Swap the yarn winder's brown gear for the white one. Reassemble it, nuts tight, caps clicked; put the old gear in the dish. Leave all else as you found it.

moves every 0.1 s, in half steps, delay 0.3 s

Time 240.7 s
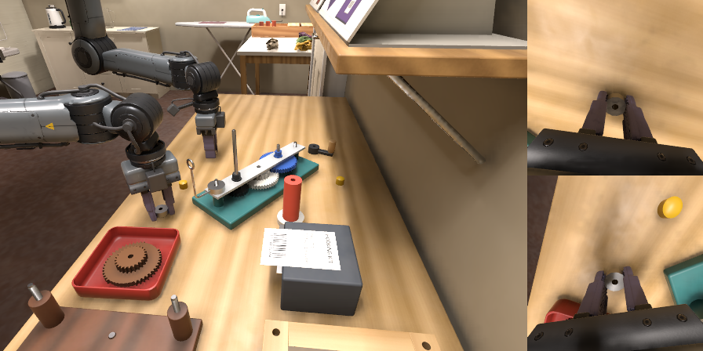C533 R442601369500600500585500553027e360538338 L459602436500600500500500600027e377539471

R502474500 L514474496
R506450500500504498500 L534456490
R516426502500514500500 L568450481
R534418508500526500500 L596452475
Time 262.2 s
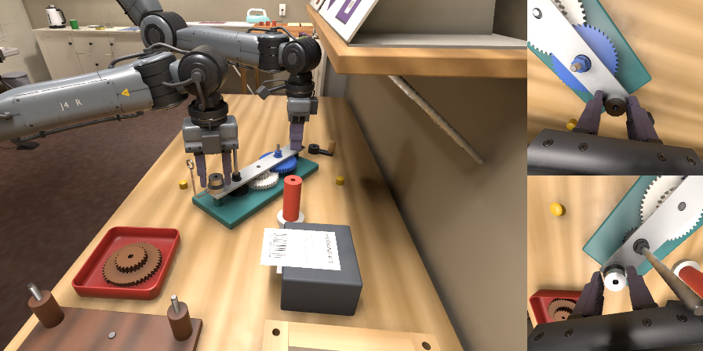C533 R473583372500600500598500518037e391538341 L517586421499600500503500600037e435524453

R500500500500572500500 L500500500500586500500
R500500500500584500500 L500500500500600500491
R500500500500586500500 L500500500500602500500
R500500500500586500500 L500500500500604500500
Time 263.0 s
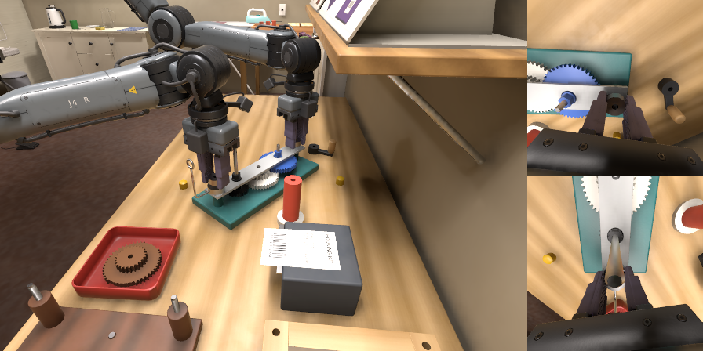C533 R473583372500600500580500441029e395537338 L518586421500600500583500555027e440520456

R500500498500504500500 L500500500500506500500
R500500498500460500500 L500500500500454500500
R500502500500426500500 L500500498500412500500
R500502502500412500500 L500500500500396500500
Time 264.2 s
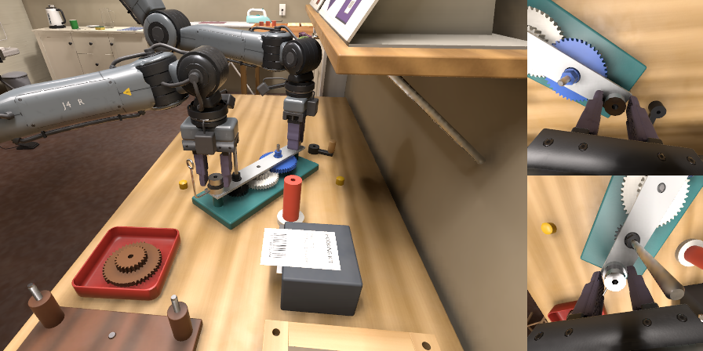C533 R473583372500600500600500499037e391538340 L518586421499600500525500597037e436523454

R500500500500514500500 L502500500500516500500
R500500500500544502500 L502500500500550500500
R500500500500572500500 L502500500500586500500
R500500500500584500500 L502500500500602500491
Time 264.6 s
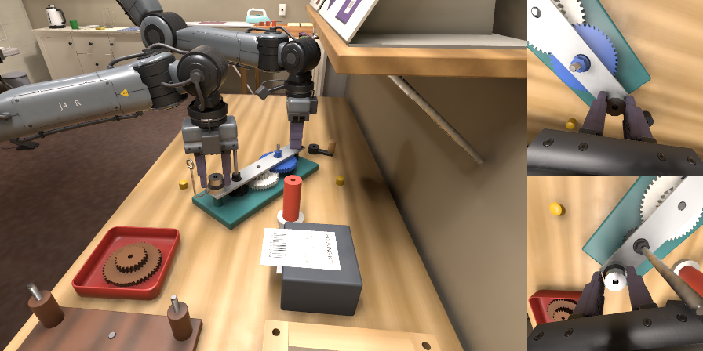C533 R473583372500600500598500517036e391538341 L517586421500600500502500600028e435524453

R500500500500588500500 L502500500500606500500
R500500500500588500500 L502500500500606500500
R500500500500586500500 L502500498500604500500
R500500500500586500500 L502500498498604500500
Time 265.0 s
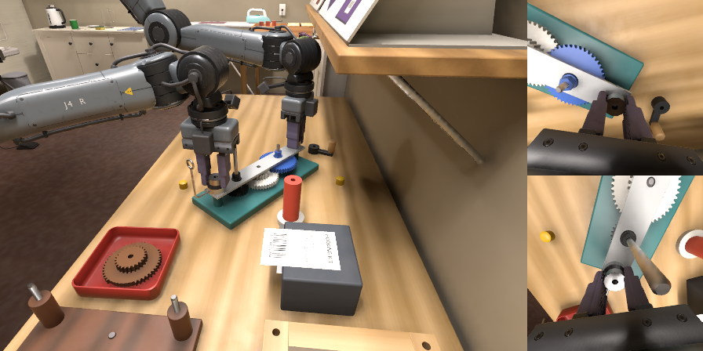C533 R473583372500600500595500470029e393538339 L517586421500600500554500584027e437522455

R500500500500580500500 L500500498498598500500
R500500500500548500500 L500500500500562500500
R500500498500516500500 L500500500500524500500
hold
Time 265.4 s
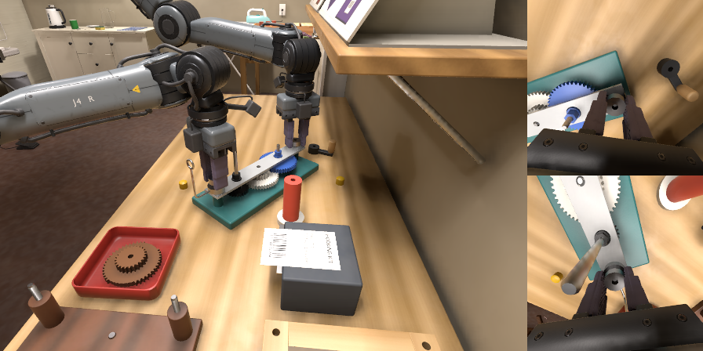C533 R473583372500600500563500422029e398536337 L517586421500600500595500530027e443518457

hold
R500500498500496500510 L500500500500496500510
R500500498500486500508 L500500500500486500500
R500500498500456500500 L500500498500450500500
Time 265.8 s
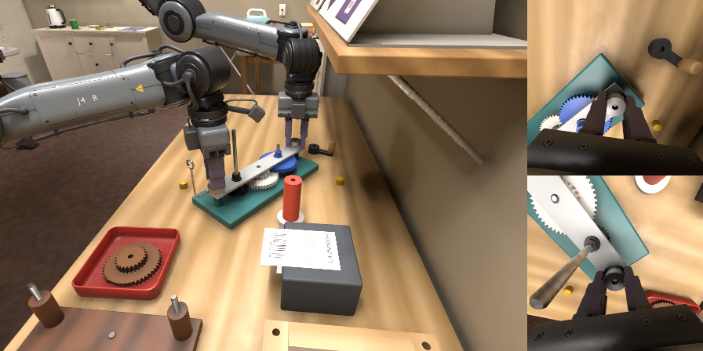C533 R473583372500600500537500407029e399536336 L518586421500600500600500493027e446515458

R500500498500426500500 L500500498500414500500
R500500500500412500500 L498502500500398500500
R500500502500410500500 L500500502500394500500
R500500502500412500500 L500500500500396500500
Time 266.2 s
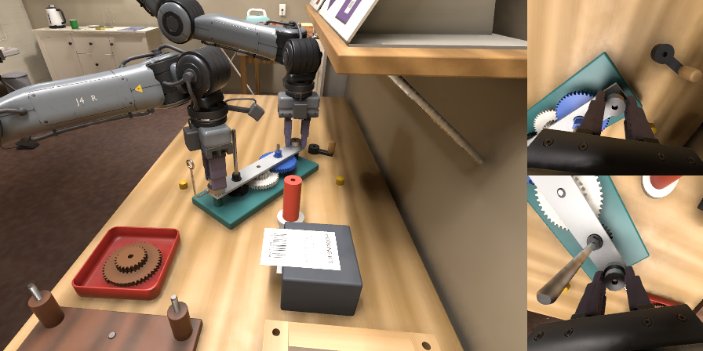C533 R473583372500600500551500414038e398536336 L518586421500600500599500511037e444517458

R500500500500412500500 L500500500500396500500
R500500500502410500500 L500500500500396500500
R500500500502418500483 L500500498500404500483
R500500500500454500500 L500500500502444500500
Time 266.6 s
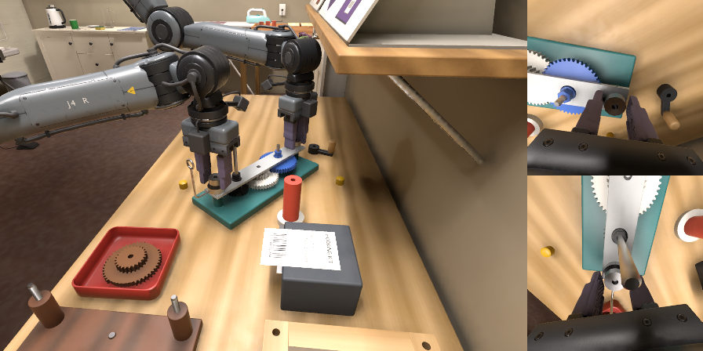C533 R473583372500600500590500457037e394538339 L518586421500600500569501573037e438522455

R500500500500490500500 L502500500502488498500
R502500500500506500500 L502500500500508498500
R500500500500516500500 L502500500500518500500
R500500498500544500500 L502500500500550500500
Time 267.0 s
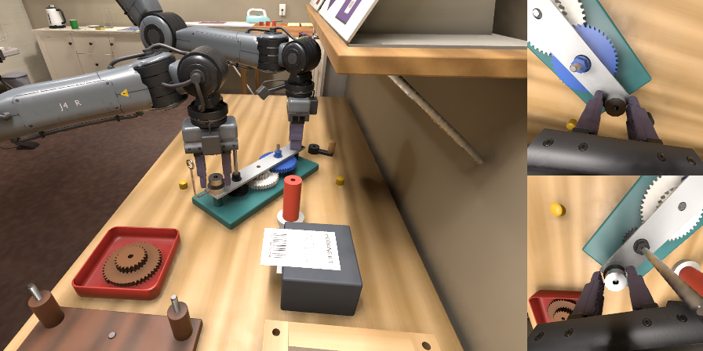C533 R473583372500600500598500519037e390539342 L517586421499600500501500600033e434524453

R500500498500572500500 L502500500498586498491
R500500498500586500491 L502500500498602500500
R500500498500588500500 L502500500500604500500e530480512
R500500498500588500500 L502500498500606500500
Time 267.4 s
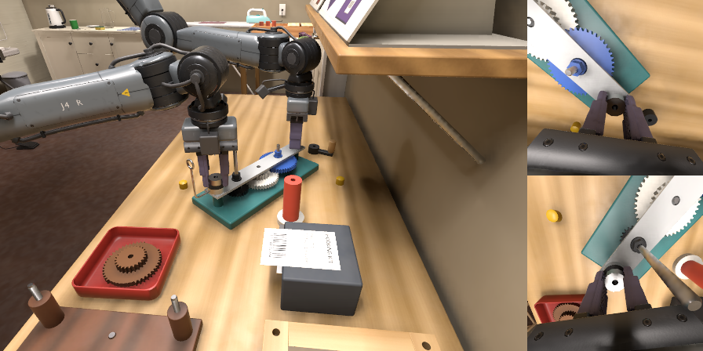C533 R473583372500600500600500502027e391538341 L517586421500600500519500598027e435524454

R500500498500586500500 L502500498500606500500
R500500498500586500500 L502500498498606500500
R500500498500580500510 L502500498498598500510
R500500498500546500500 L500500498498558500500
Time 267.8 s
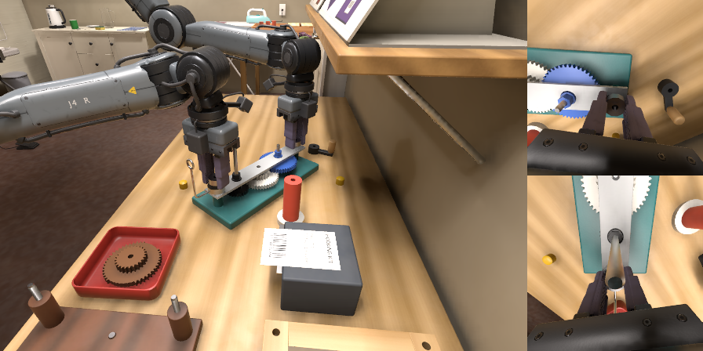C533 R473583372500600500580500440027e395537338 L517586421500600500582500557027e440520456

R500500498500504500500 L500500498500508500500
R500500498500458500500 L500500498500456500500
R500500498500424500500 L500500498498414500500
R498500502500412500500 L498502500500398500500
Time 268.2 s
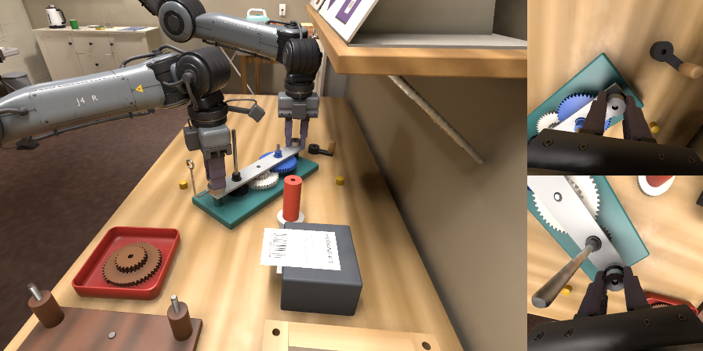C533 R473583372500600500539500408027e399536336 L518586421500600500600500497027e446515458

R498500502500410500500 L500500502500396500500
R500498500500410500500 L500500500500396500500
R502500500500412500500 L500500500500396500500
R502500500500412500500 L500500500502396500500
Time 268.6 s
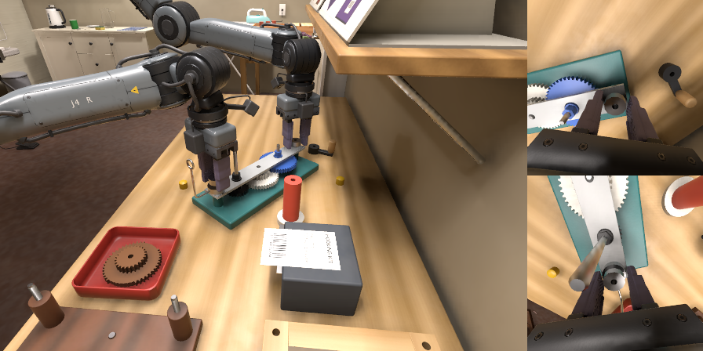C533 R473583372500600500576500435037e395537338 L518586421500600500587500549037e441519456

R500500500500418500483 L500500500502404500483
R500500500500454500500 L500500500500446498500
R500500500500492500500 L500500500500488498500
R500500500500506500500 L502500500500506500500
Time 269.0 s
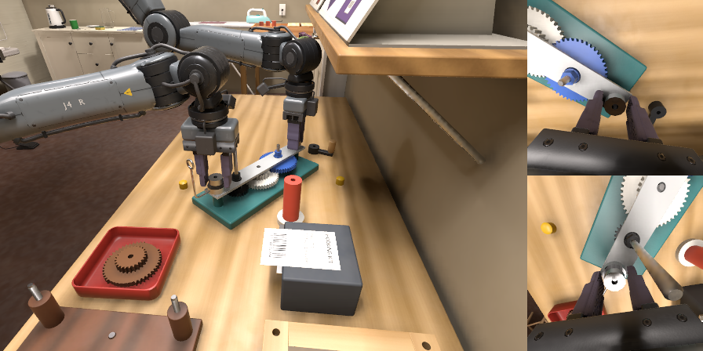C533 R473583372500600500600500499037e392538341 L518586421499600500525500597037e436523454

R500500500500514500500 L502500500500516500500
R500500500500544500500 L502500500500550500500
R500500500500572500500 L502500500500586500491
R500500500500584500500 L502500500500602500500
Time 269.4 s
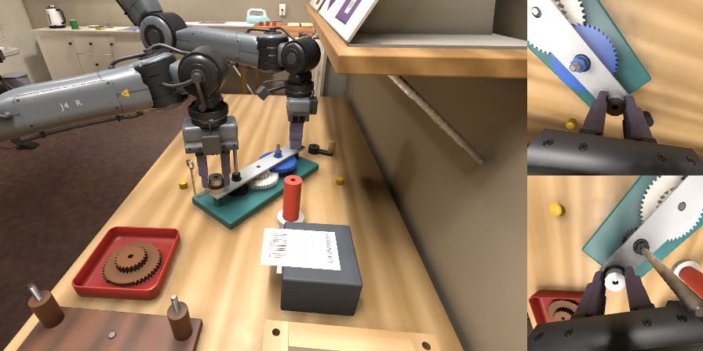C533 R473583372500600500599500517029e391538341 L517586421500600500503500600027e434524453

R500500500500588500500 L502500500500606500500
R500500500500588500500 L502500500500606500500
R500500500500586500500 L502500498500604500500e534474516
R500500500500586500500 L502500498500604500500
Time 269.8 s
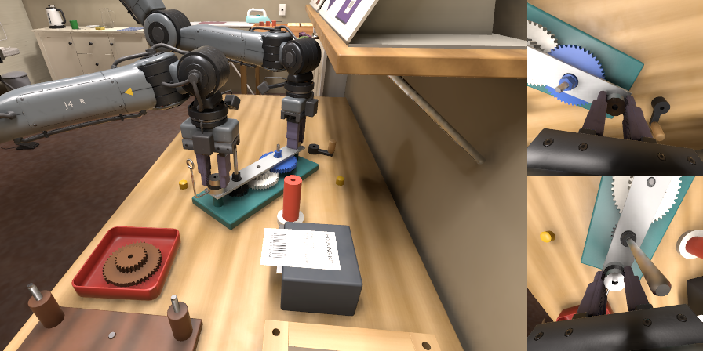C533 R473583372500600500595500470029e393538340 L517586421500600500554500584027e437522455

R500500498500578500510 L500500498500598500510
R500500498500544500509 L500500500498558500500
R500500498500504500500 L500500498498508500500
R500500498500460500500 L500500498500456500500
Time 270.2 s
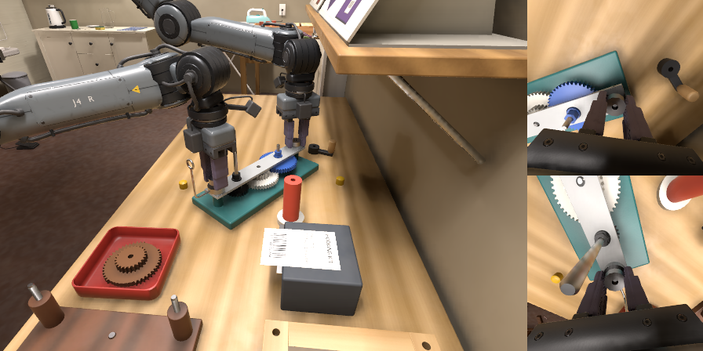C533 R473583372500600500556500417029e397537337 L517586421500600500598500521027e444517457

R500500500500426500500 L500500500500414500500
R500500500500412500500 L500502500500398500500
R500500502500410500500 L500502500500396500500
R500500502500410500500 L500500500500396500500
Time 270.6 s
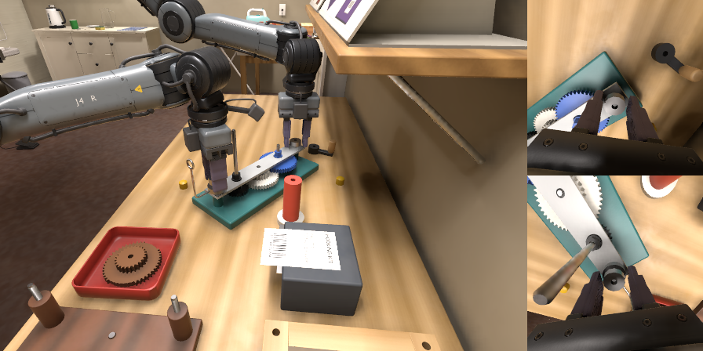C533 R473583372500600500551500414039e398536337 L518586421500600500599500511037e445516458

R500500500500412500500 L498500502502396500500
R500500498500412500500 L500500500502396500500
R500500500500418500483 L500500498500404500483
R500500500500454500500 L500500500500444500500
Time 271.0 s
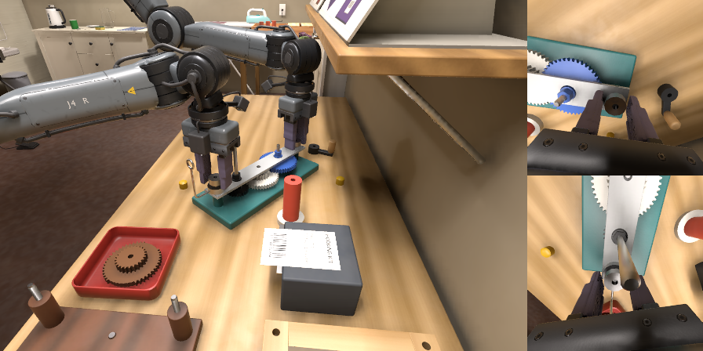C533 R473583372500600500594500465038e393538339 L518586421500600499561501579037e438522455

R500500500500492500500 L500500500500488500500
R500500500500506500500 L502498500500508498500
R500500500500514500500 L502500500500516498500
R500500500500544500500 L502500500500550500500
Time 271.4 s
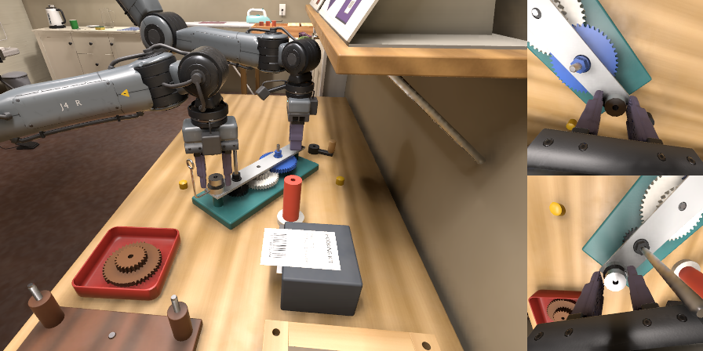C533 R473583372500600500598500518038e391538342 L517586421499600500503501600037e434524453

R500500500500572500500 L502500500500586500491
R500500500500584500500 L502500500500602500500
R500500500500586500500 L502500500500604498500
R500500498500586500500 L502500500500604498500
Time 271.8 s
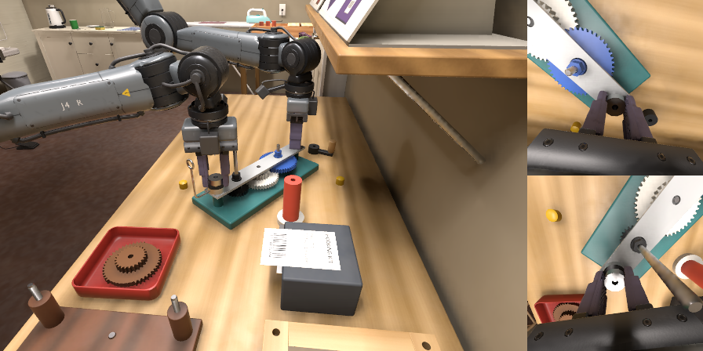C533 R473583372500600500600500502029e391538341 L517586421500600500520500598027e435523454

R500500498500588500500 L502500500500604500500e536474514
R500500498500588500500 L502498498500606500500
R500500498500580500500 L500498500500598500500
R500500498500548500500 L500498500500562500500
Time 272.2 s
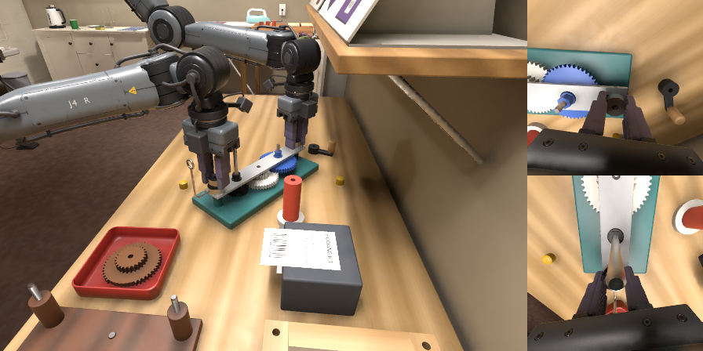C533 R473583372500600500581500441029e395537338 L517586421500600500582500557027e440520456

R500500498500516500500
hold
hold
R500500498500496500510 L500500500498496500510
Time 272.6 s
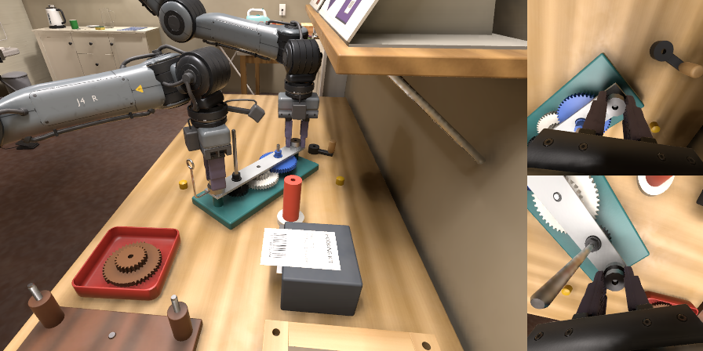C533 R473583372500600500538500407029e399536336 L518586421500600500600500495027e446515459

R500500498500486500508 L500500498498486500500
R500500498500454500500 L500500498500450500500
R500500498500424500500 L500500498500414500500
R500500498500412500500 L500500498500398500500
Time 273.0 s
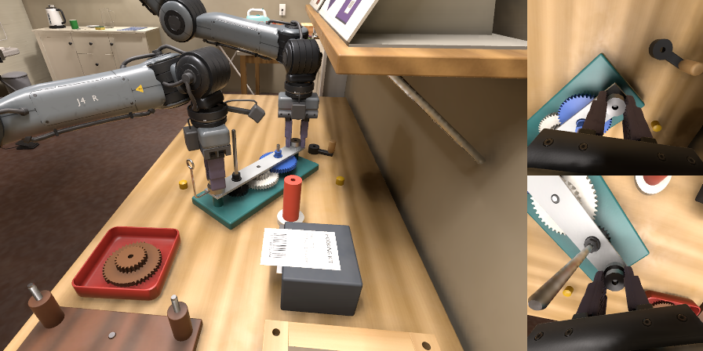C533 R473583372500600500537500407029e399536336 L518586421500600500600500495027e446515459

R500500502500410500500 L500500502500396500500
R500500502500410500500 L500500502500396500500
R500500500500410500500 L500500500500396500500
R500500500500412500500 L500500500500396500500
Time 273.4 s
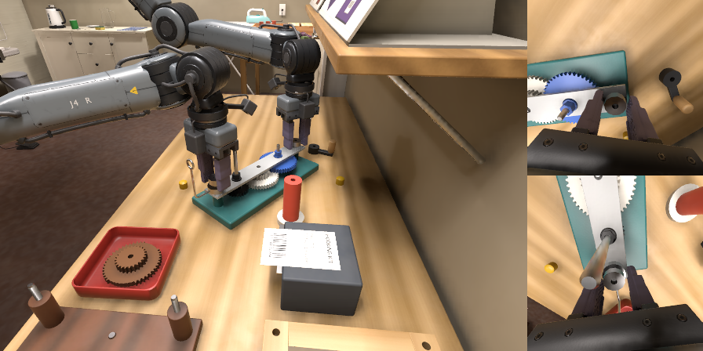C533 R473583372500600500581500442037e395537338 L518586421500600500582500557037e441519456

R500500500500420500483 L500500500502404500483
R500500500500454500500 L500500500502444500500
R500500500500490500500 L500500498500488500500
R500500500500506500500 L500500500500508500500
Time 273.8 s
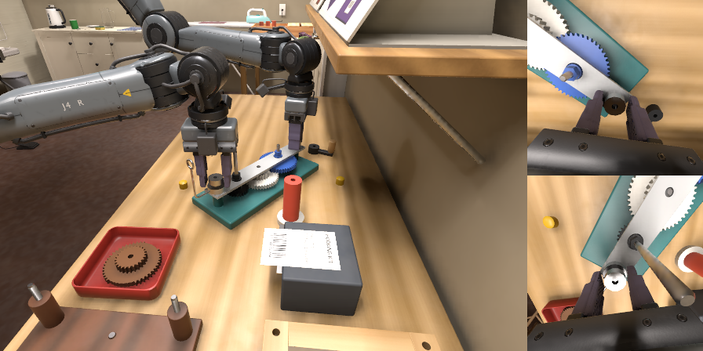C533 R473583372500600500600500506037e392538341 L518586421500600499516501599037e436523454

R500500500500516500500 L500500500500518500500
R500500498500544500500 L500500500500550500500
R500500498500572500500 L500500500500584500491
R500500498500584500491 L500500500500600500500
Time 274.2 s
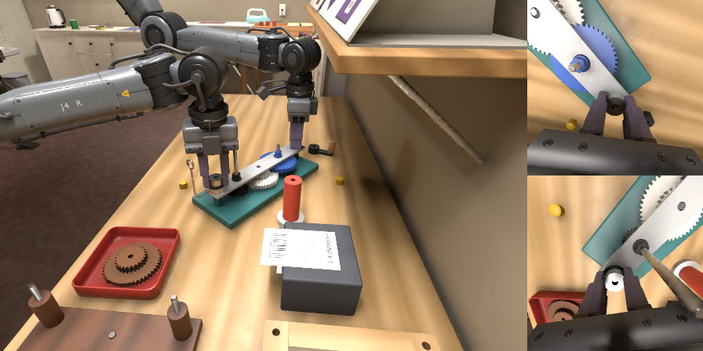C533 R473583372500600500599500515027e391539342 L518586421500600500505500600027e435524453

R500500498500586500500 L500500500500604500500
R500500498500588500500 L500500500500604500500e530478514
R500500498500588500500 L500500500500604500500
R500500498500588500500 L500500500498604500500
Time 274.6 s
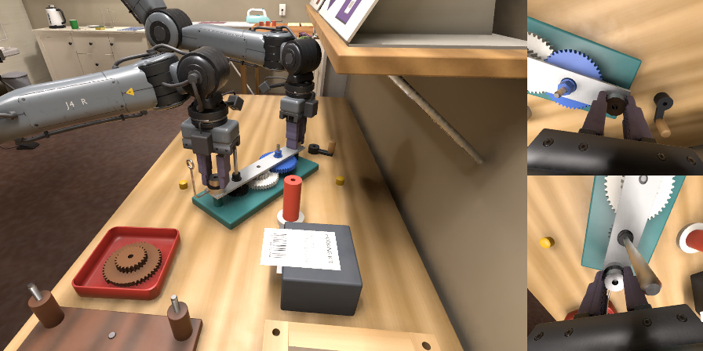C533 R473583372500600500596500471027e393538340 L518586421500600500555500584027e437522455

R500500498500580500510 L500500500498596500510
R500500498500546500500 L500500500500556500500
R500500498500504500500 L500500500500508500500
R500500498500458500500 L500500500500454500500
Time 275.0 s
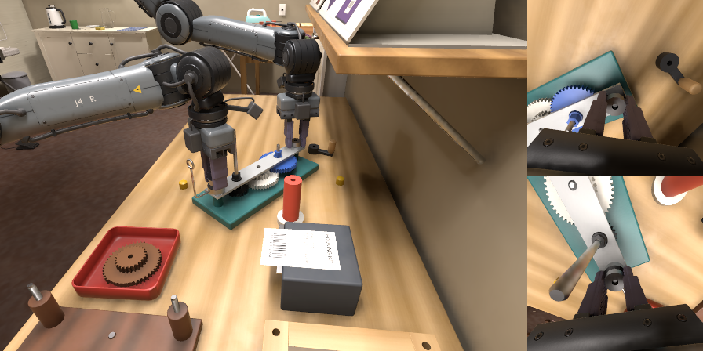C533 R473583372500600500550500413027e397537337 L518586421500600500599500511027e444517458

R500500498500426500500 L500500498500414500500
R500500500500412500500 L500500498500398500500
R500500502500410500500 L500500500500394500500
R500500502500410500500 L500502500500396500500
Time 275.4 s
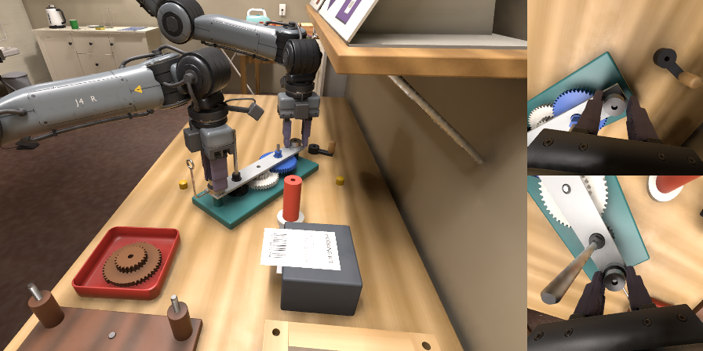C533 R473583372500600500551500414034e398536337 L518586421500600500599500511037e445516458

R500500500500412500500 L500502500500396500500
R500500500500412500500 L500500502502396500500
R500498500502418500483 L500500500502404500483
R500500500502452500500 L500500498500444498500
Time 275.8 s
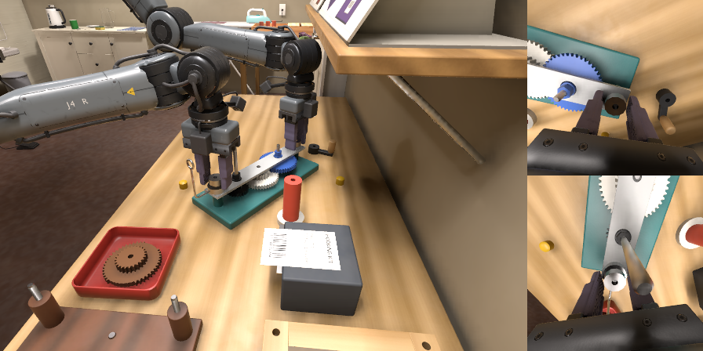C533 R473583372500600500594500465037e394538339 L518586421500600499561501579037e438522455

R500500500500490500500 L500500500500488498500
R500500500500508500500 L500498502500508500500
R500500498500516500500 L502498500500518500500
R500500498500544500500 L502498500500550500500
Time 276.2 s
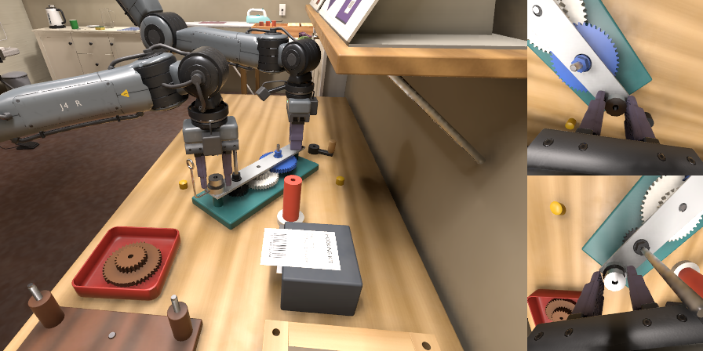C533 R473583372500600500598500519037e390539342 L517586421500600500501500600032e434524453

R500500498500572500500 L502498500500586500491
R500500498498584500500 L502498500500602500500
R500500498498588500500 L502498500500604500500
R500500498500588500500 L502498500500604500500
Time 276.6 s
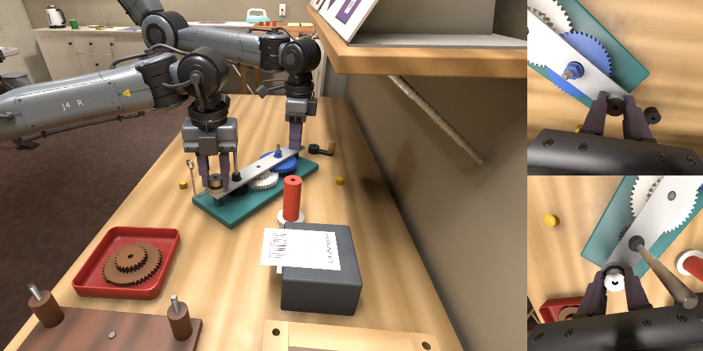C533 R473583372500600501600500495029e391538341 L517586421500600500528500596027e435524454

R500500498500588500500 L502498500500604500500e534474516
R500500498500586500500 L502498498500604500500
R500500498500580500510 L502498498500596500510
R500500498500546502508 L500498500500558500500
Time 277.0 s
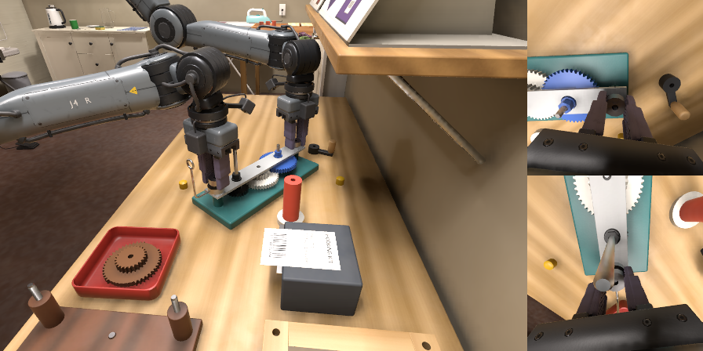C533 R473583372500600500575500434029e395537339 L517587421500600500588500548027e440520456

R500500498500504502500 L500498500500508500500
R500500498500458500500 L500498498500454500500
R500500502500424500500 L500498498500414500500
R500500502500412500500 L498502500500398500500
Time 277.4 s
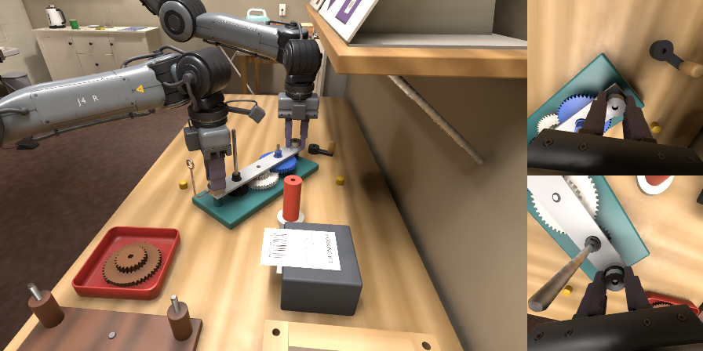C533 R473583372500600500539500408029e399536337 L517587421500600500600500496027e446515459

R500500500500412500500 L500502502500396500500
R500500500500412500500 L500500500500396500500
R500500500500410498500 L500500500500396500500
R500500500502412498500 L500500500502396500500
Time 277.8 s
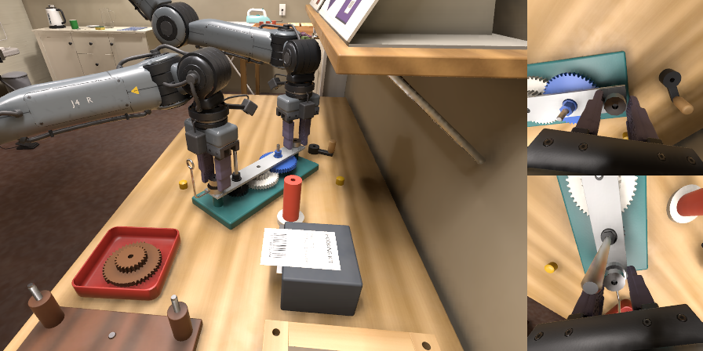C533 R473583372500600500582500442037e396537338 L518586421500600500582501557037e442519456

R500500500500418500483 L500500500502404500483
R500500500500452500500 L500500498500444498500
R500500500500492500500 L500500500500488498500
R500500500500508500500 L500500500500508500500
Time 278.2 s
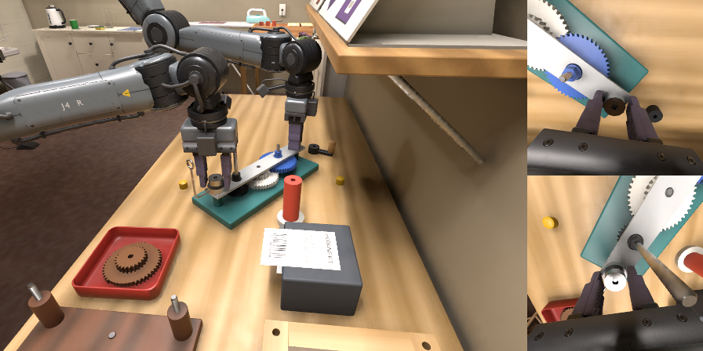C533 R473583372500600500600500506037e391538341 L518586421499600500516500599037e436523454

R500500498500514500500 L502500500500518500500
R500500498500544500500 L502500500500550500500
R500500498500572500500 L502500500500586500491
R500500498500584500500 L502500500500602498500
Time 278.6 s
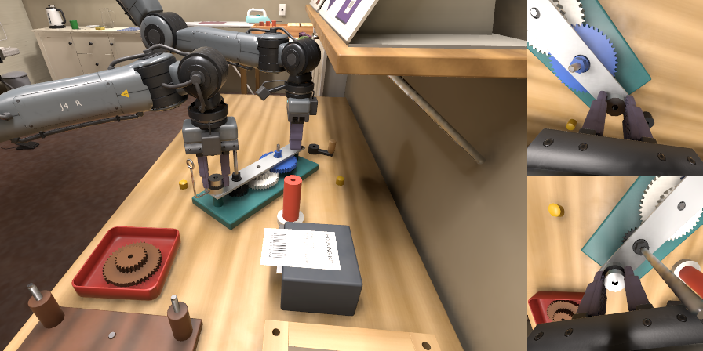C533 R473583372500600500599500515029e390539342 L517586421500600500505500600027e434524453

R500500498500588500500 L502500500500604498500
R500500498500588502500 L502500500500604500500
R500500498500588502500 L502500498500604500500e536472516
R500500498500588500500 L502500498500606500500
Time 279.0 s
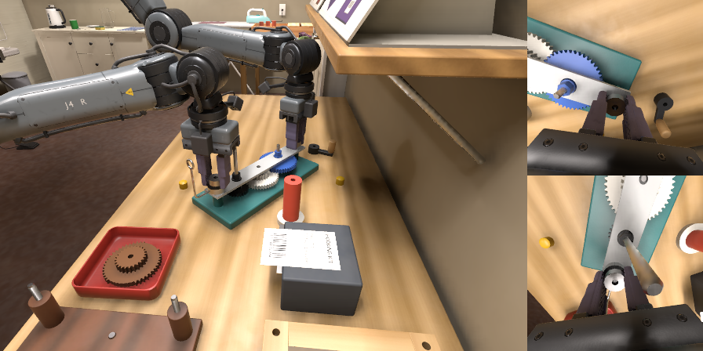C533 R473583372500600500596500471029e393538340 L517586421500600500555500584027e437522455

R500500498500580500500 L502500498500598500500
R500498498500548502500 L500500500500562500500
R500498498500516502500
hold
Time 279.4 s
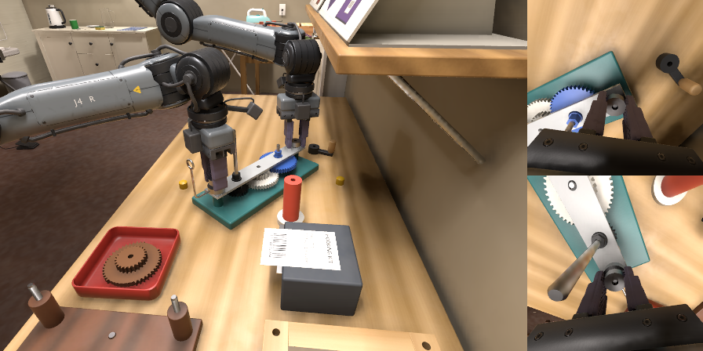C533 R473583372501600500550500413029e397537337 L517586421500600500599500511027e444517458

hold
R500500498500494500510 L500500498498498500510
R500500498500486500508 L500500498498488500500
R500500498500456500500 L500500498500452500500
R500500498500424500500 L500500498500414500500
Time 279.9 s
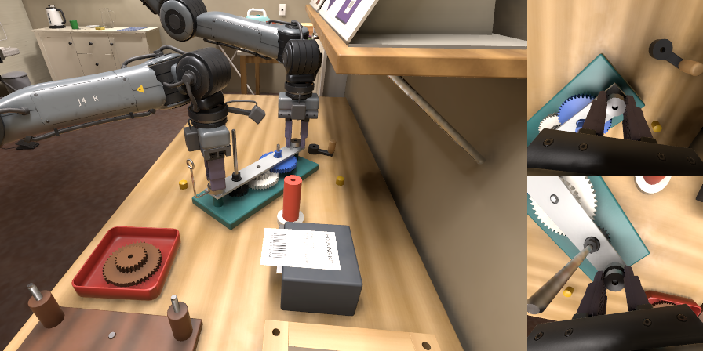C533 R473583372500600500536500407029e399536337 L518586421500600500600500494027e447515459

R500500498500412500500 L500500498500398500500
R500500502500410500500 L500500500500394500500
R500498502500410500500 L500500502500394500500
R500500500500410500500 L500500500502396500500
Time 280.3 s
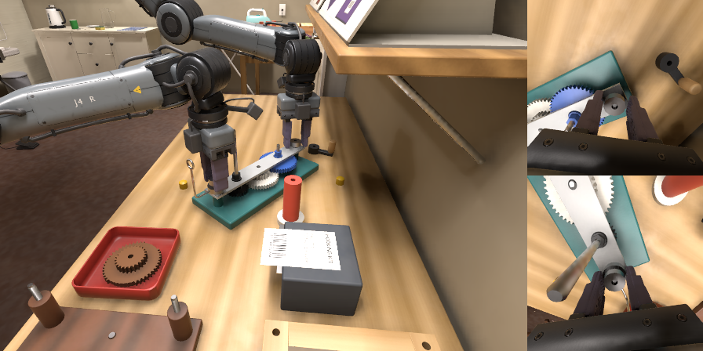C533 R473583372500600500564500423037e397537338 L518586421500600500595500530037e444518457

R500500500500412500500 L500500500502398500500
R500500500500418500483 L500500500500404500483
R500500500500454500500 L500500500500444498500
R500500500500492500500 L500500500500488498500
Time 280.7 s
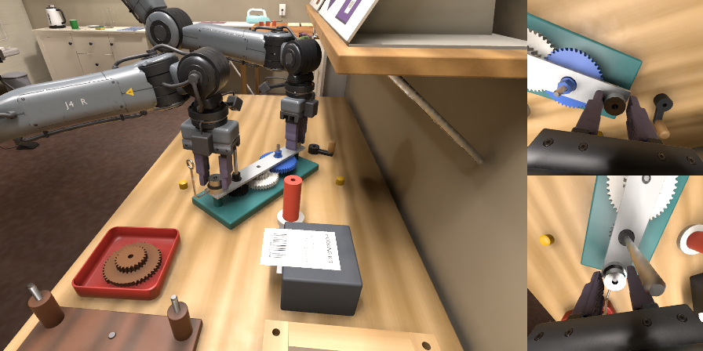C533 R473583372500600500598500482037e392538340 L518586421499600500544500590037e437522455

R500500500502506498500 L502500500500508500500
R500500500500514500500 L500500500500516500500
R500500500500544500500 L500500500500542500500
R500500500500572500491 L500500500500572500500
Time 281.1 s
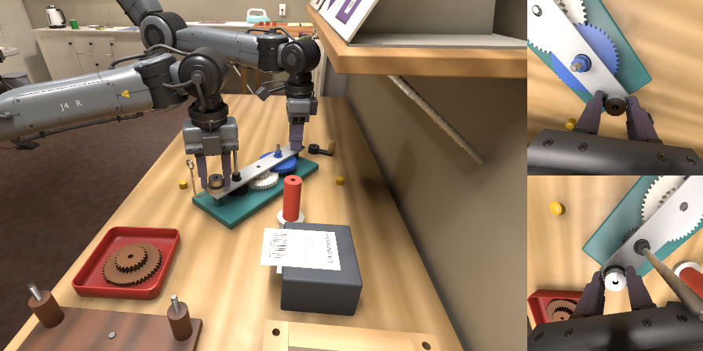C533 R473583372500600500598500518028e391538342 L517586421500600500501500600037e434524454

R500500500500584500500 L500500500500586500491
R500500500500588500500 L500500500500588500500
R500500500500588500500 L500500500500590500500
R500500500500586500500 L500500500500592500490
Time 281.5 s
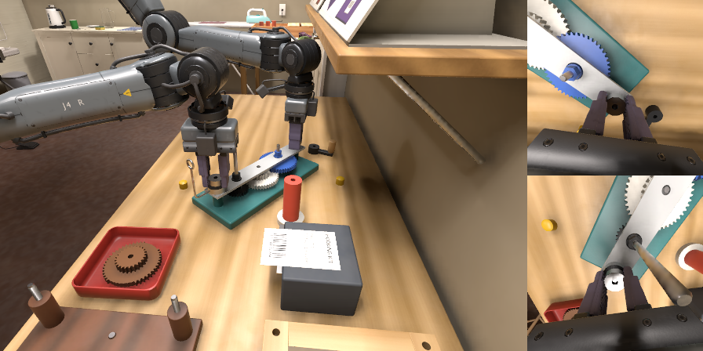C533 R473583372500600500599500487027e392538340 L518586421500600500532500595027e436523454

R500500500500586500500 L500500500500590500500
R500500500500580500510 L500500500500582500500
R500500498500546500500 L500500500500550500500
R500500498500504500500 L500500502500518500500
